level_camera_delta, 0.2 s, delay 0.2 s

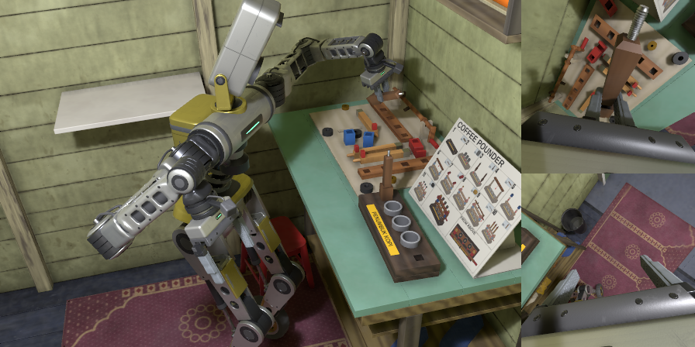R -114 800 857, 36 91 -21, -49 0 -87, 110. L 355 883 1713, 27 95 18, -77 32 -54, 21. Base. Camera 1162, -4 57 82, 100 7 0

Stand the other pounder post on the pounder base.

R500500500500500500500 L517498383482480479479 B500500500
